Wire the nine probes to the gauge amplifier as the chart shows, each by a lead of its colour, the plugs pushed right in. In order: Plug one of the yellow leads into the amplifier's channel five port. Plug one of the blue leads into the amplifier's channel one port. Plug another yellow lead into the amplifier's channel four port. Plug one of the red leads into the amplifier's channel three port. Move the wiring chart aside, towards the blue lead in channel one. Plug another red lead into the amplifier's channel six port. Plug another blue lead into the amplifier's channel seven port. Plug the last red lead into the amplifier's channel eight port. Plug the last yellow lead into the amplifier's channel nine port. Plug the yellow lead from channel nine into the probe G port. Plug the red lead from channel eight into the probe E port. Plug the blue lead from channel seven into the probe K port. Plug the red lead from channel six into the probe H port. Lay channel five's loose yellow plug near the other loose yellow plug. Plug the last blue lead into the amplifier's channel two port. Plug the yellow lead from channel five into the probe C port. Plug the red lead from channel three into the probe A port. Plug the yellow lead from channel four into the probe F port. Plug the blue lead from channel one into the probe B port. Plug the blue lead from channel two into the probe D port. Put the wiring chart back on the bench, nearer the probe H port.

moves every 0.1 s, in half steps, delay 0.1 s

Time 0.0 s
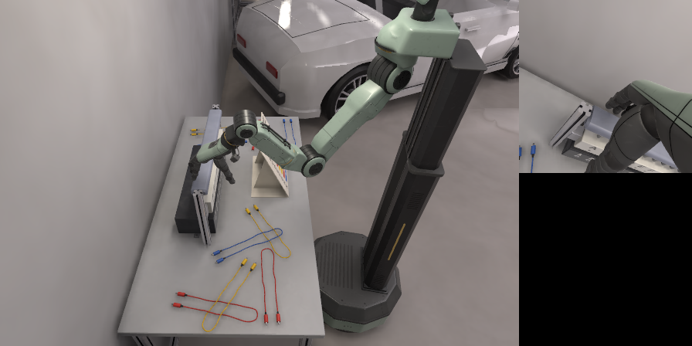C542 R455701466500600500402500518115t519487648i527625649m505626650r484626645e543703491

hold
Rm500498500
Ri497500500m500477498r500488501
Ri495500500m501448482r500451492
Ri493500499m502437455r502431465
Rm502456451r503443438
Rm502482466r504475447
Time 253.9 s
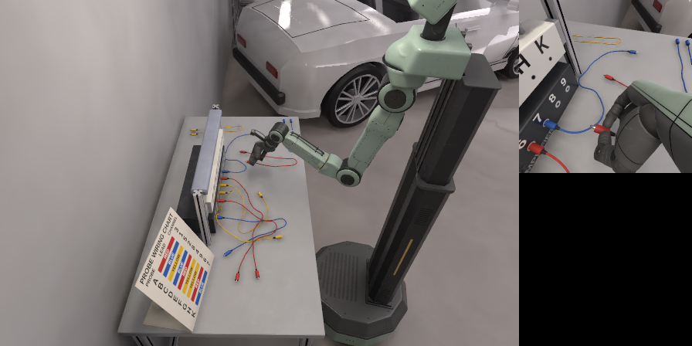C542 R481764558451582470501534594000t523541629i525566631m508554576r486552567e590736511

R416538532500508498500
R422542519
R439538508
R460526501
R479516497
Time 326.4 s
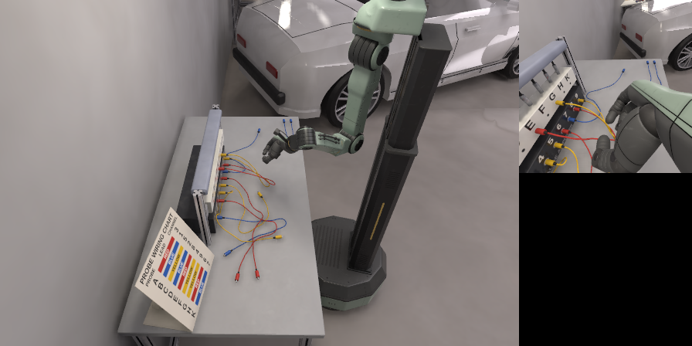C542 R499732531434575492506517598012t522534629i523579631m508552590r486548580e596726553

R486532590503534493500
R487534594503534493500
R487534594503534493500
R491534595503536493500
R491534595503536493500
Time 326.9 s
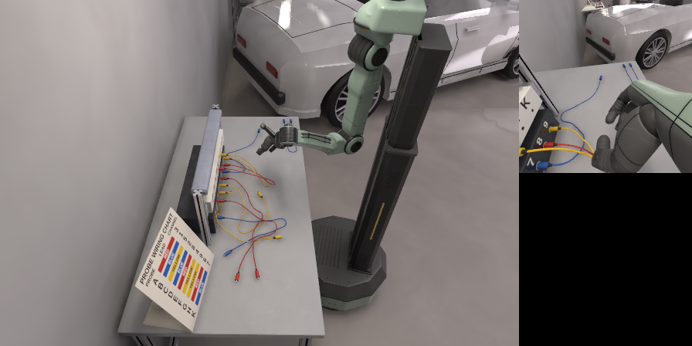C542 R496741557440579512537514592012t522534629i523579631m508552590r486548580e595726553

R491532595505536493500
R491532595505536493500
R491534595503536493500
R492532597503538493500
R490532598503536493500
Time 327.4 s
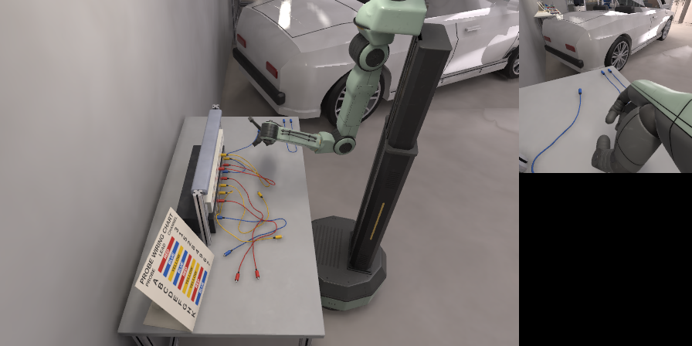C542 R494751585453582532567509574012t522534629i523579631m508552590r486548580e587726551

R487534596503536493500
R487534596503536493500
R487534596501534494500
R490534598501534496500
R492532599501534496500
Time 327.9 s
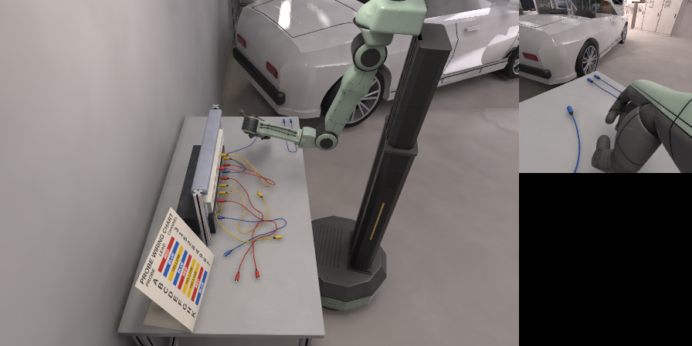C542 R492761612471584546588504548012t522534629i523579631m508552590r486548580e570723555

R496530598501532496500
R500530598499530496500
R506530588499528496500
R508530576500522498500
R505526550500512500500
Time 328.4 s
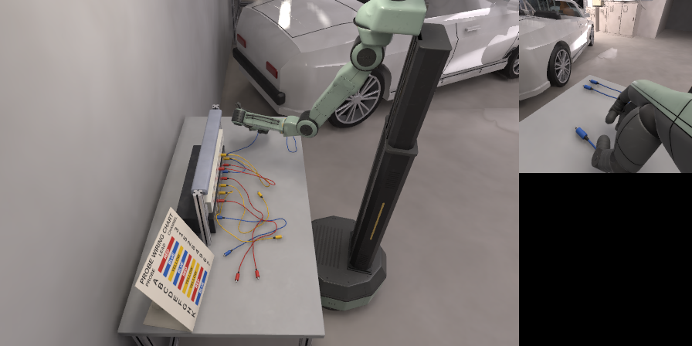C542 R493771638489585552598500520012t522534629i523579631m508552590r486548580e551715568

R500520524
R498510509
hold
hold
R500500500
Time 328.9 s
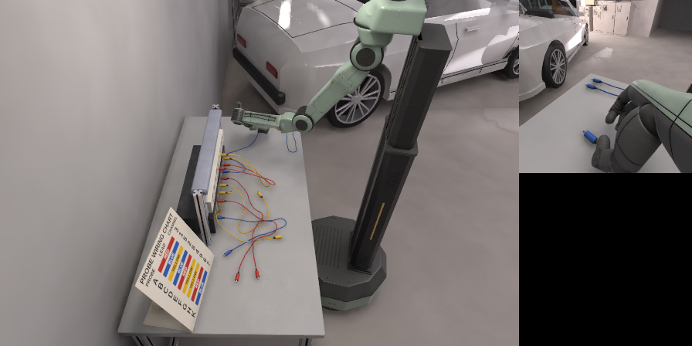C542 R493774644491585552599500517012t522534629i523579631m508552590r486548580e546711573

R500502502
R499508508
R497518515
R495534525
R496546531
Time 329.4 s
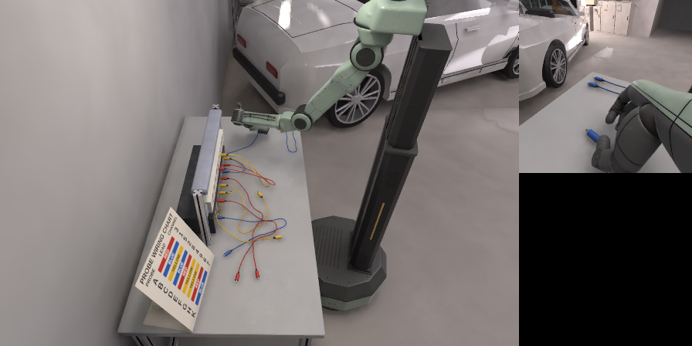C542 R493777646491585552599500517012t522534629i523579631m508552590r486548580e545710574

R496542521
R498528509
R500514502
hold
R500502500
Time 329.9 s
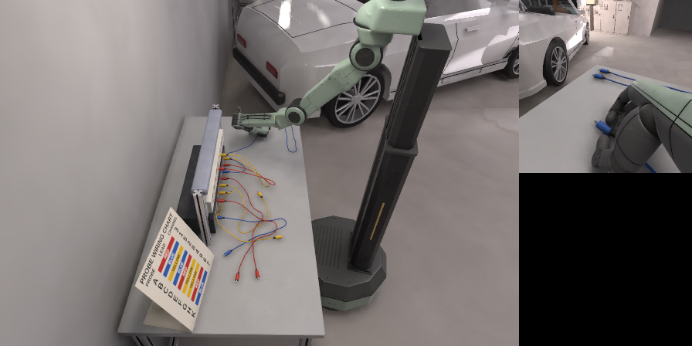C542 R492786650491585552599500517012t522534629i523579631m508552590r486548580e539705578

hold
R500502500t500503500i501496500
Rt500505500i501495500
Ri501495500
Ri500495500
Ri500495500
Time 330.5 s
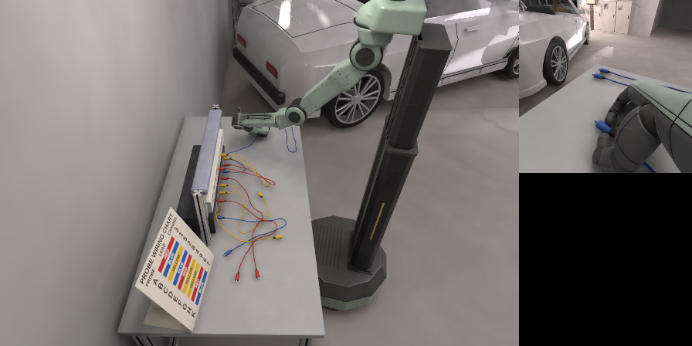C542 R492786650491585552598500517006t523538629i524574631m508552590r486548580e539705579

Rt499501500i500495500
Rt500500499i501497498
Rt501508496i502492495m500500497r500501497
Rt502515492i503486491m500500496r500500496
R500498500t502516492i503486492m500500496
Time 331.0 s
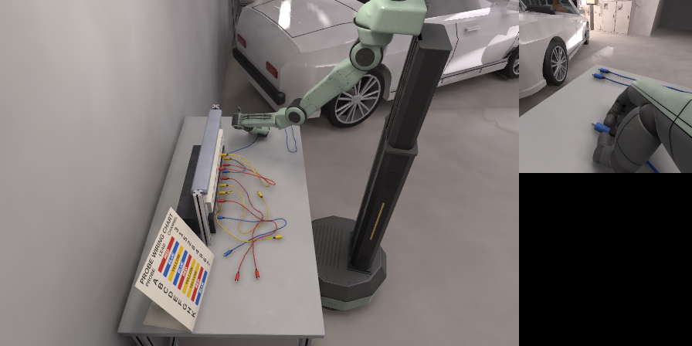C542 R492786650491585552599500517001t523540628i525568629m508552589r486548579e539705579

R500494500t501515494i502486493m500500496r500500497
R500490500t501511496i499489495m500500496r500500497
R500476500t502508497i492493497m500500496r500500497
R500460498t505507496i494494497m500500496r500501497
R501450494t504508496i499493496m500500496r500501497
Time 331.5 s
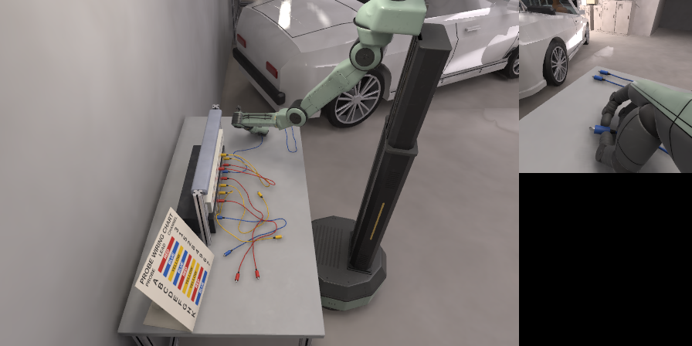C542 R492783650491585552598500517000t521541628i527567630m508552582r486548573e541707578

R502446489t503509496i501491495m500500497r500501497
R502454489t503511495i502489494m500501497r500501497
R503470493t503513494i503488493
R501484496t503515492i503486491m500501498r500501498
Rt502514493r500502499
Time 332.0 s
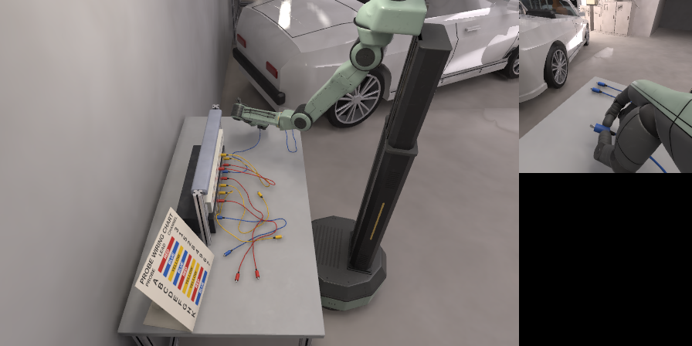C542 R493771648490585552598501517000t523542628i527568631m508553577r486550568e546710575

Rt502510495i500490494m500501499r500502498
Rt502506497i501494497
hold
Rr500500501
R499498496500496500500
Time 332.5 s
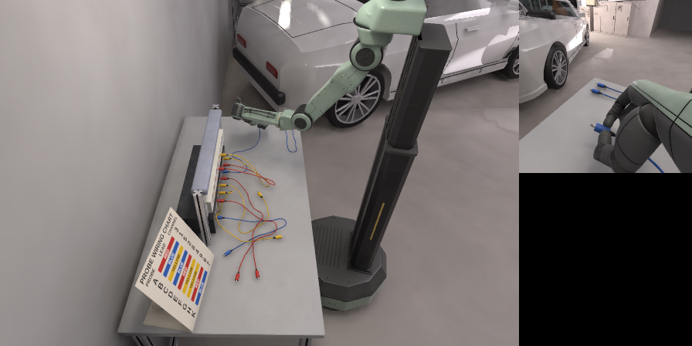C542 R493770648491585552598500517000t523541628i525567630m508554575r486552566e546711575

R496496489498492500500
R489490474496484501500
R479484455492474501500
R477480441490466502500t501507497i501493496
R473476432488460502500i501494496
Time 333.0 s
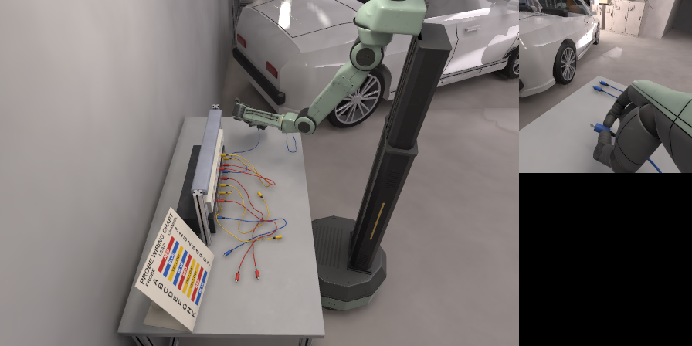C542 R490768642484587547595502530001t523541628i525567630m508554575r486552567e550714570

R470474428488458502500t502508496i502492495
R470474426489456504500t502510495i502491494
R472474426487456505500t502512494i502489493
R474472427487456505500t502514493i502487492
R472472428489456504500t502516492i503486491
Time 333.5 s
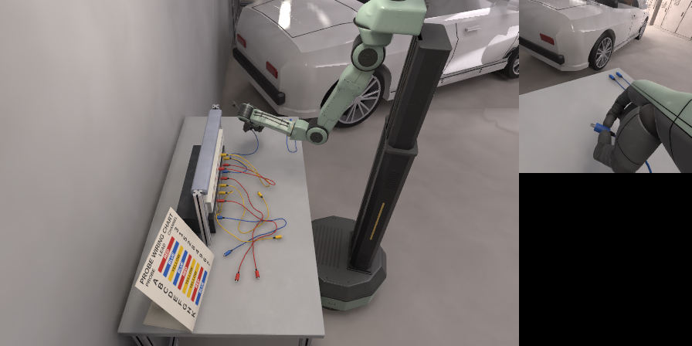C542 R481761621466590526576510565000t523541628i525568630m508554575r486552567e562720561

R472472428489454504500i503485491
R472472428486454503500t503518491i504483490
R472472428484456503500
R472474428485456505500
R472472428487456505500
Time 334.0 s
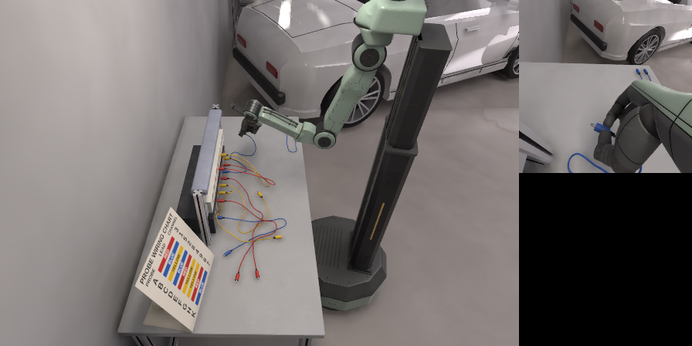C542 R473753599458591498542521589000t523542628i524568631m508554575r486552567e569722557

R471472430487458505500
R470476434487460505500
R469486445488466502500
R469500463492476501500
R470510479496486503500
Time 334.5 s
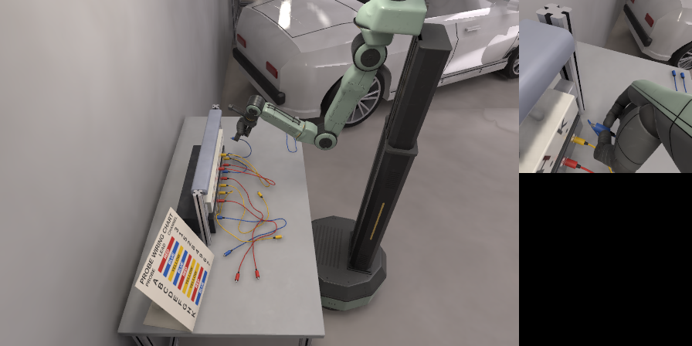C542 R465746579461588472505532595000t523542628i524568631m508554575r486552567e568722556

R474514493498494502500
R486512499498498500500
R494504501t503516492i504484491
R498500500t502515493i503486492
R500500500t502510495i502490494m500500499r500500499
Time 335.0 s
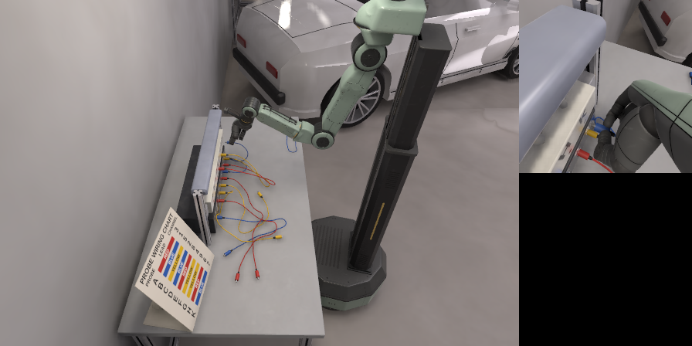C542 R460749576462587468498534594000t523542628i524567631m508554575r486552567e566722556

Rt502508497i502492496
Rm501500500
R498500500500498500500m500500501
R496498503
R494498503500496500500
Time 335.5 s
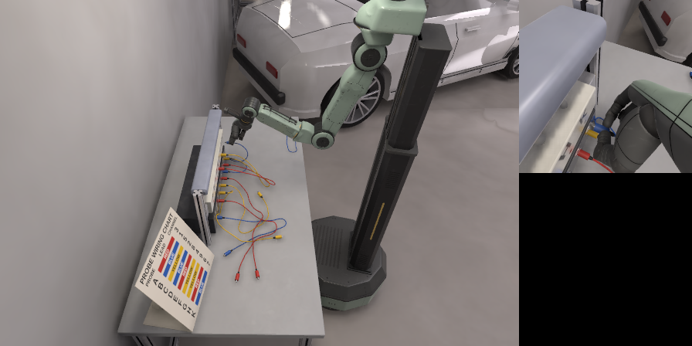C542 R459749576462587468497534594000t524542629i525567631m508554575r486552566e566722556

R494500501
R494500501
R492500499
R492500499
R494500499
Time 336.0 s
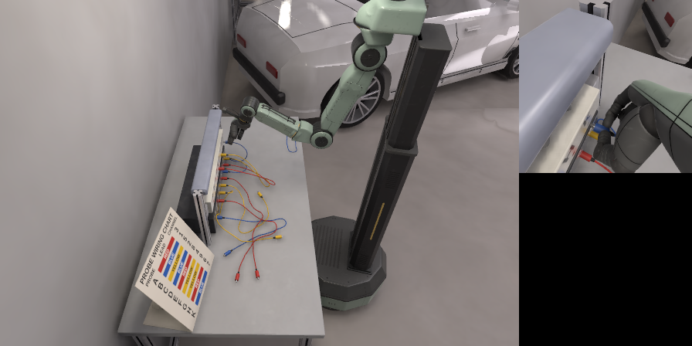C542 R458749576463587467496534594000t524542629i525567631m508554575r486552566e564721556

R494500501
R494498501r500499501
Rt502509496i501491495
R496500499t502511494i501489493
Rt502513493i502487492
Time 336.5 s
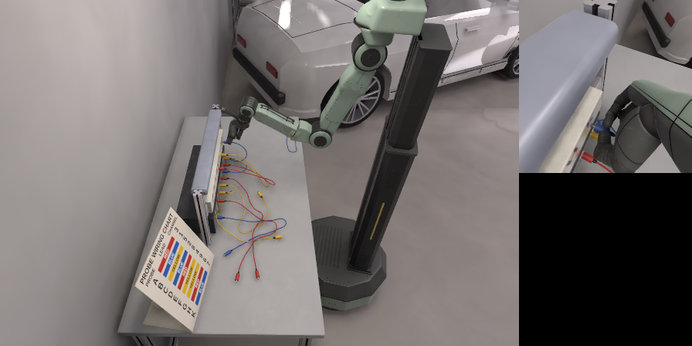C542 R457749576463587467496534594000t523542629i525567631m508554575r486552567e563721557

R498500500t503515492i503486491
Rt503517491i503484490
Rt503518490i503482488
hold
hold
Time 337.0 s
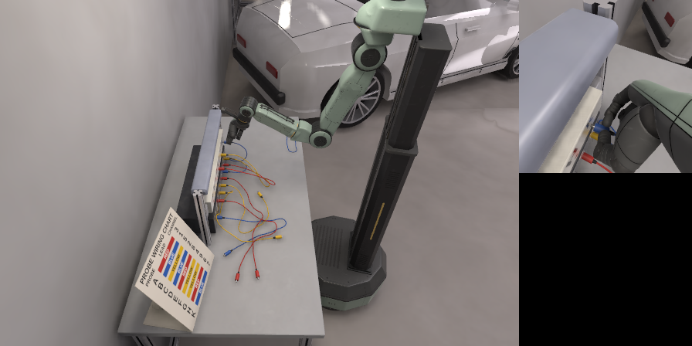C542 R457749577463587467496534594000t524542629i527568631m508554575r486551567e563721557

hold
hold
R500496498
R499494496
R495494495
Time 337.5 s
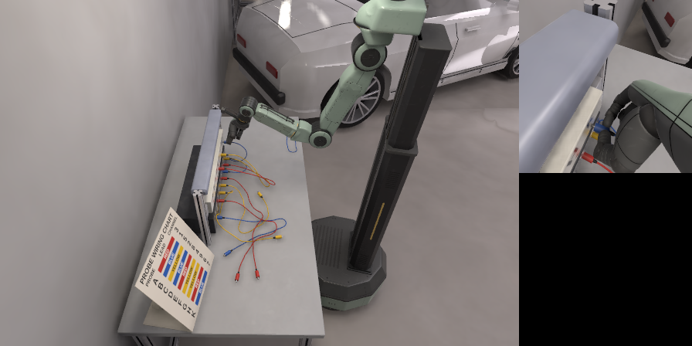C542 R457749576463587467496534594000t524542629i526568631m508554575r486551567e563721556

R491494496
R487494496
R485494495
R485494495
R485494495
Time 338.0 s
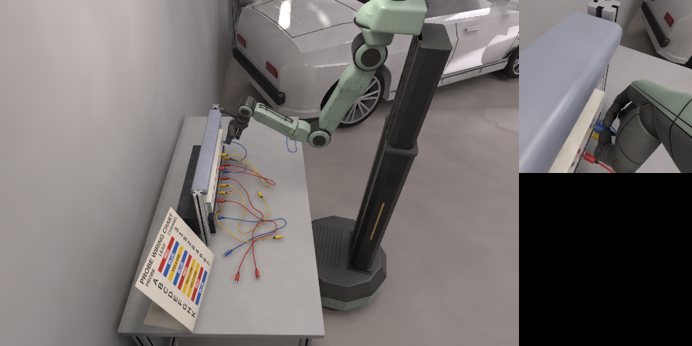C542 R455748576463587467497534594000t523543628i526568632m508554575r486551567e561720557

R483496495
R483496495
hold
hold
R495496497
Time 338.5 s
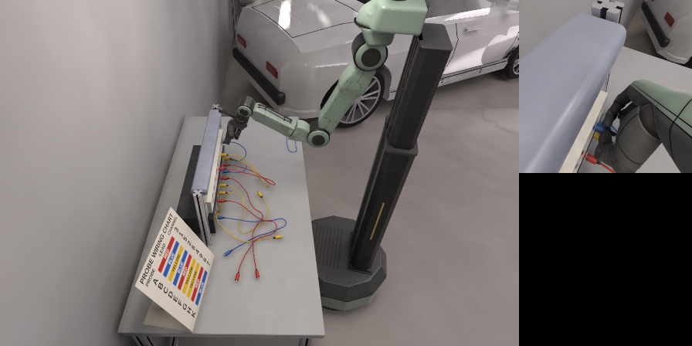C542 R454748576463587467497534594000t522543628i525568632m508554575r486551567e560720557

R501496496
R502498498
hold
R501496496
hold
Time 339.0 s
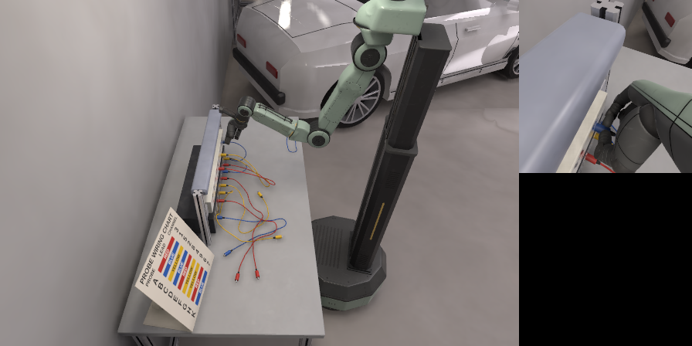C542 R455748576463587467496534594000t523542628i526568632m508554575r486551567e561720557

Rt504513494i502485491
Rt501505498i500495497
R501496496t500499500i501500500
Ri501501500
R504498497
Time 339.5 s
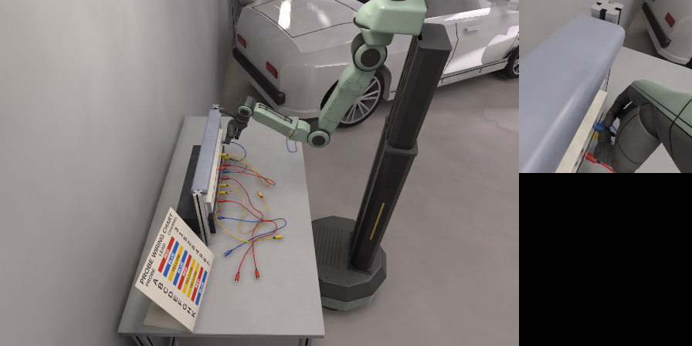C542 R455748576463587467496534594001t523542628i525570632m508554575r486551567e561720556

R510494498t499498500i500501500
R520484496t500496500i500502499
R530468488500496500500t500496500i500504499
R532454476500490502500t501500500i500501499
R524446455503480504500t499498500i499504499m500499506r500498505
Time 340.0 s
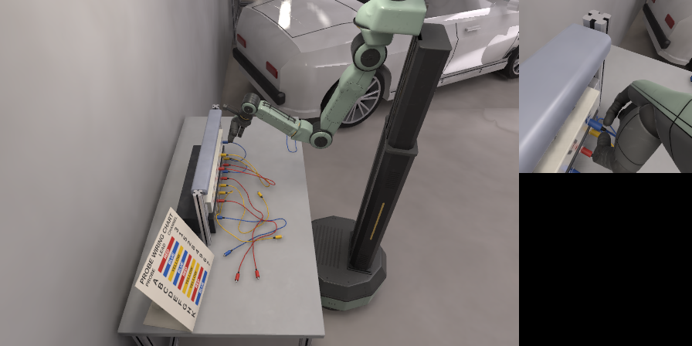C542 R460742574463587466493534594007t523538628i525573631m508554575r486551567e564721556

R512444433503472506500t499495500i498506499m500497509r500499506
R505446418503468506500t499495500m500498509r500499506
R501454408503464506500i499502500m500500507r500499507
R503466404503462508500m500501505
R506478401502462510500r500499504
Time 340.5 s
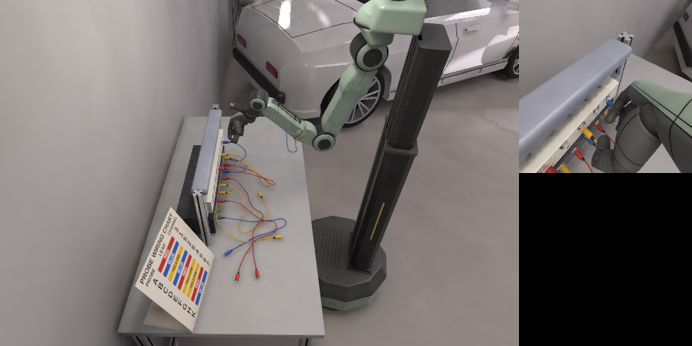C542 R463728553469586460465529589013t522534628i523579631m508552587r486549577e565722552

R510494401501462508500m500500502
R514508400501462508500r500500501
R516520399499464508500
R517528403498466509500
R519534405497468507500
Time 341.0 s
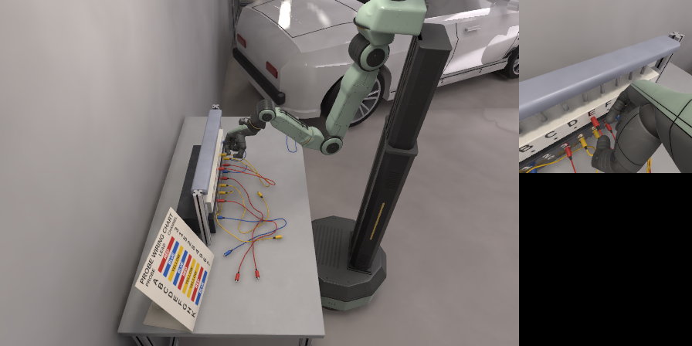C542 R467729524477585452435523572013t522534628i523579631m508552589r486549579e572723548

R521536407497468507500
R521540407497470507500
R522540409497470507500
R522540409498470509500
R522540409498470509500
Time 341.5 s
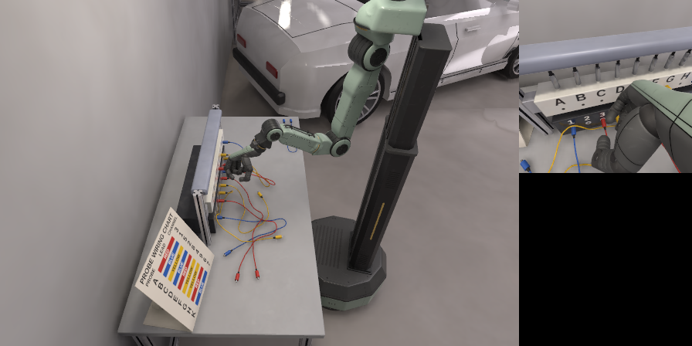C542 R473739498487583446415519549013t522534628i523579631m508552589r486549579e580725546

R521542407499470506500
R521542407499470506500
R521542407499470508500
R520542409499470508500
R522542409499472506500
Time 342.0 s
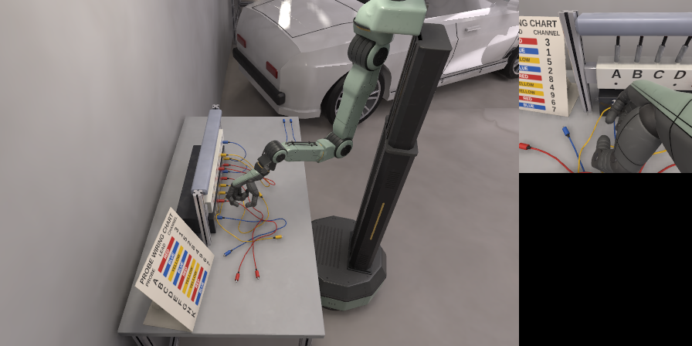C542 R479751472497583445403512523013t522534628i523579631m508552589r486549579e582725544

R522544409499472506500
R522542409499472508500
R524542408499474508500
R526542408499474508500
R528544411499474508500
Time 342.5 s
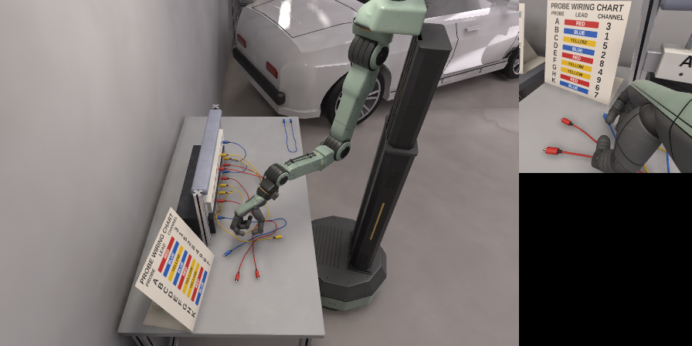C542 R486763446506584446400505496013t522534628i523579631m508552589r486549579e578724538

R526544422501480508500
R523542435501486506500
R514532457499490504500
R508524478
R502512491
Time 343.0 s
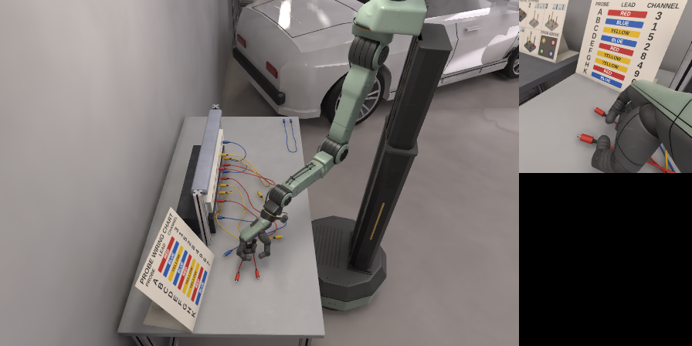C542 R492773429510585448402500481013t522534628i523579631m508552589r486549579e575722531

hold
hold
R501510494
R503520483
R505534473500498500500
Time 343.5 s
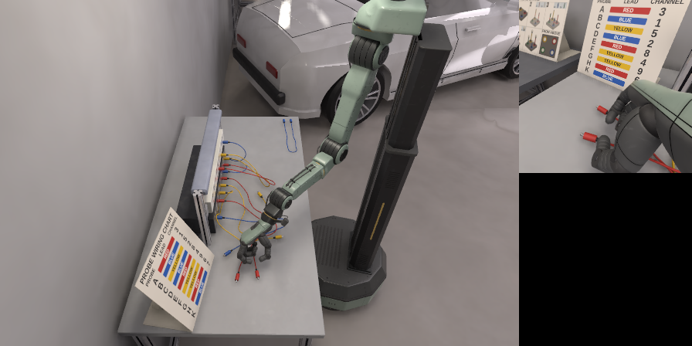C542 R493776427510585448402500481013t522534628i523579631m508552589r486549579e574721530

R504546469
R504542479
R502530491
R500514498
R500504500
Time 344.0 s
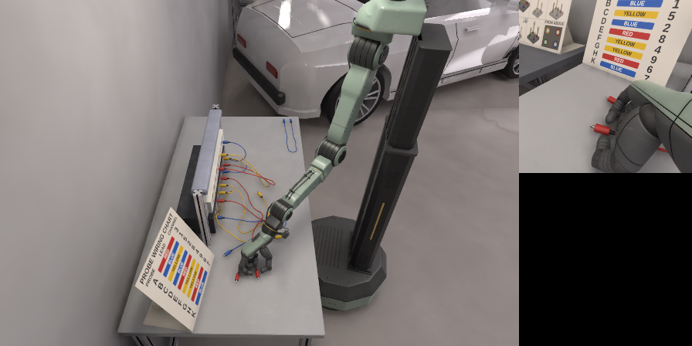C542 R493786421511585448402500480013t522534628i523579631m508552589r486549579e571719524

hold
Rt500500501
Rt500501501i500498500
Rt500505500i501495500
hold
Ri501495500
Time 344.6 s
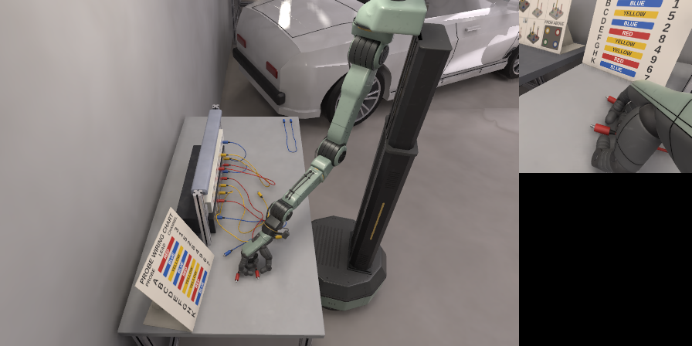C542 R494786421510585448402500480010t523535629i524577631m508552589r486549579e571719524

Ri500495500
Rt499501500i500495500
Rt499502500i500495500
Rt500503501i501495500
Rt500502499i501497498
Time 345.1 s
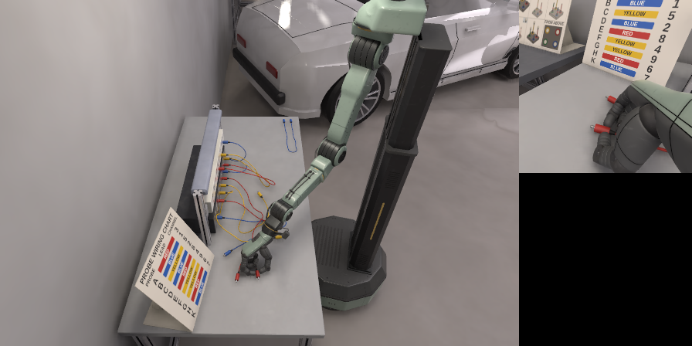C542 R494786421510585448402500480003t523539628i524569631m508552589r486549579e571719524

Rt501510495i502490494m500500497r500500497
R500500500t502516492i503484490m500500496
R500492500t501514494i502486493m500500496r500500496
R500484500t501513495i502488494m500500496r500500497
R500468502t501511495i502489494m500500496r500500497
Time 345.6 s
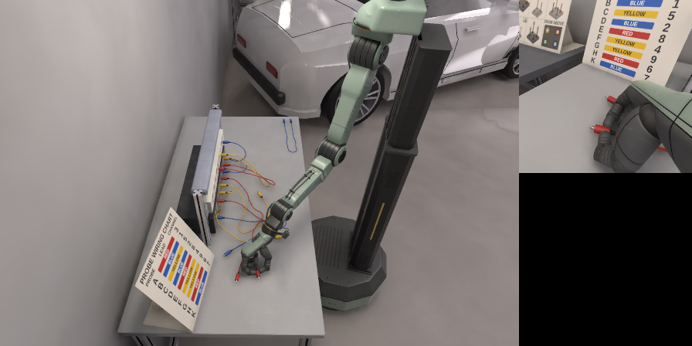C542 R494785421510585448402500480000t523541628i525567630m508552586r486549576e571719524

R499454504t501508497i502492496m500500496r500500497
R498446509m500500496r500501497
R498446511t501510495i502490494m500500496r500501497
R498460509t502512494i502488493m500500497r500501497
R499476504t502514493i502487492m500501497r500501497
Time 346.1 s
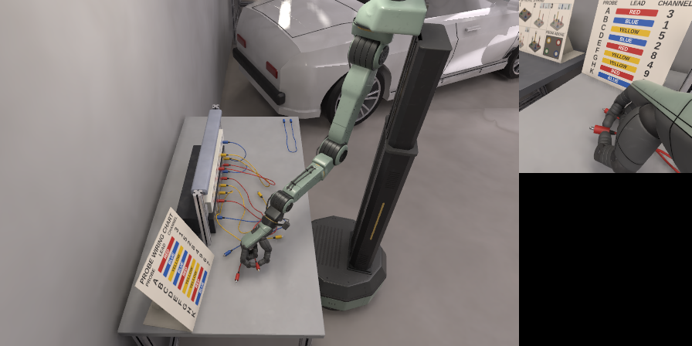C542 R493773423510585448402500480000t522541629i525567631m508553579r486550571e573720527

Rt501513494i502488493
R500498500t501508496i501492495m500501498r500501498
Rr500502498
Rr500501499
hold
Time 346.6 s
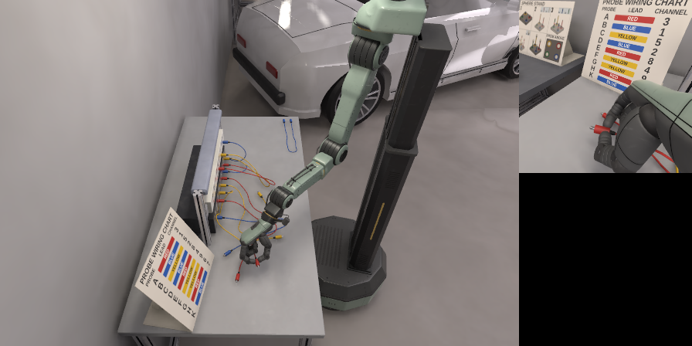C542 R493770424510585448402500480000t522541628i525567631m508554575r486551567e573721528

hold
R496496511500502498500
R493492526502508498500
R487486549501514496500
R481482571503520493500t501509496
